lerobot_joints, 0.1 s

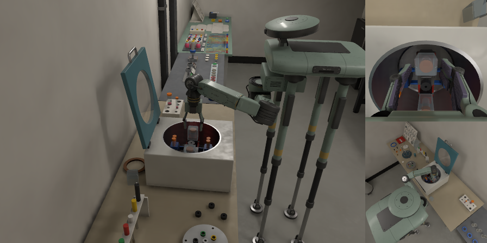R joints -94 105 71 116 68 99 63, 569 214 205, 1 0 -100, -100 -1 -1, 67. Torso joints 597. Base. Camera 447 1542 1036, 11 -85 -52, -99 -13 0
{"j1.pos": -93.7, "j2.pos": 105.1, "j3.pos": 71.4, "j4.pos": 116.3, "j5.pos": 68.0, "j6.pos": 98.8, "j7.pos": 62.7, "grip.pos": 56, "t1.pos": 596.8, "forward.pos": 0.0, "left.pos": 0.0, "turn_left.pos": 0.0}

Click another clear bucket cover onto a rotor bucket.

{"j1.pos": -93.0, "j2.pos": 107.8, "j3.pos": 68.0, "j4.pos": 113.1, "j5.pos": 64.6, "j6.pos": 101.9, "j7.pos": 63.4, "grip.pos": 56, "t1.pos": 596.7, "forward.pos": 0.0, "left.pos": 0.0, "turn_left.pos": 0.0}
